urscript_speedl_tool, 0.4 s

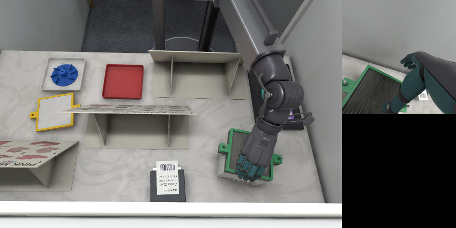R 268 681 150, 6 100 1, -34 3 -94, 93, tips 16 -15 119, 22 108 116, 4 110 120, -12 110 116, -28 106 95. Base. Camera 902, 2 92 40, 100 -3 0

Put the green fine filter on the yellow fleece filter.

speedl(in_tool([0.168, -0.032, 0.106, 0.00, -0.02, 0.10]), a=5)
rq_move(0)
set_thumb([0.000, 0.000, 0.000])
set_index([0.000, 0.000, 0.000])
set_middle([0.000, 0.000, 0.000])
set_ring([0.000, 0.000, 0.000])
set_little([0.000, 0.000, 0.000])
set_base([0.000, 0.000, 0.000])
